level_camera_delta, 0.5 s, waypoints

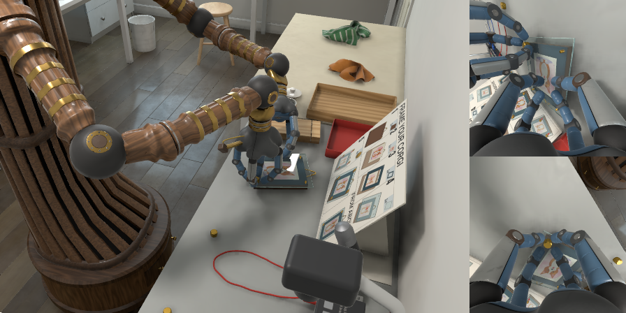R 77 778 861, 0 100 0, 29 0 96, 26, tips 0 -23 179, 23 0 179, 0 23 178, -23 0 178. L 152 771 971, 2 67 -75, -71 54 46, 27, tips 0 23 178, 23 0 179, 0 -24 178, -23 0 179. Base. Camera 822, 1 63 77, 100 -2 0

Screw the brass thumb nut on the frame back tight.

R501501500500404499499t500499499i501500499m500500500r500500500 L499510499501500501510t500510504i500500500m500500500r476510506 B500500500
